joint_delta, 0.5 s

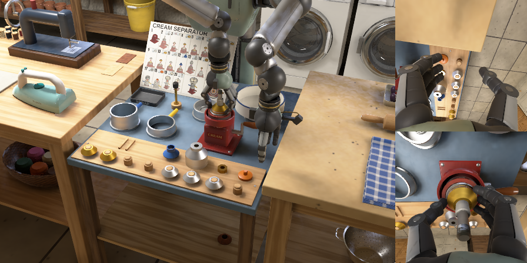R joints 110 -11 -112 90 -63 19 97, 439 133 157, -1 3 -100, -9 100 3, 58, tips 0 -36 145, 23 31 146, 0 39 147, -23 32 146. L joints 109 23 -138 48 -71 39 -62, 688 364 205, -1 0 -100, 100 6 -1, 72, tips 0 46 144, 23 -44 147, 0 -44 146, -23 -43 146. Torso joints 682. Base. Camera 1735 573 1010, -76 -31 -58, -37 93 -1

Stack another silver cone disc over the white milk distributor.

R505501505501496504500522t500488500i500515500m500510500r500514500 L500500500501500500500499i500500500m500500500r500500500 B500500500
